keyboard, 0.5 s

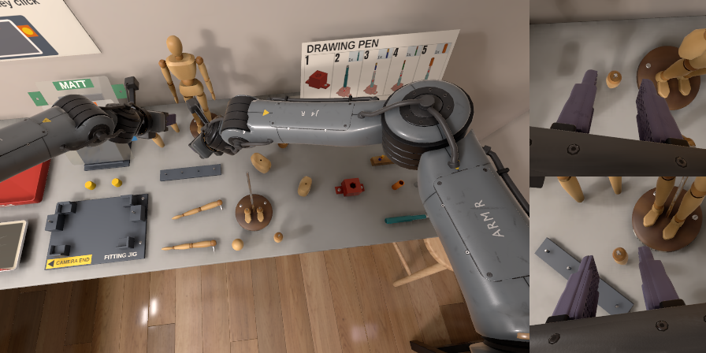R -182 637 356, -48 79 38, 62 0 79, 42. L -296 637 433, 9 79 61, 99 0 -15, 42. Base. Camera 1530, 0 93 36, 100 0 0

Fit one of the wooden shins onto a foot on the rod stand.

R> a7 f21 w5
